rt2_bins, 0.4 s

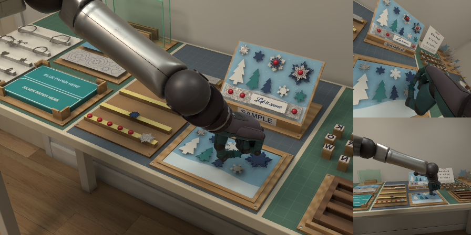R 300 -575 35, 3 -4 -100, 63 -77 5, 6, tips 18 31 106, 18 61 108, 6 44 68, -10 41 60, -21 40 55. Base. Camera -425 -612 644, 80 18 -58, 21 -98 -2

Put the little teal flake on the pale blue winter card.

0 120 113 122 128 128 128 248 128 128 128 128 128 128 128 128 128 128 128 128 128 128 128 128 128 128
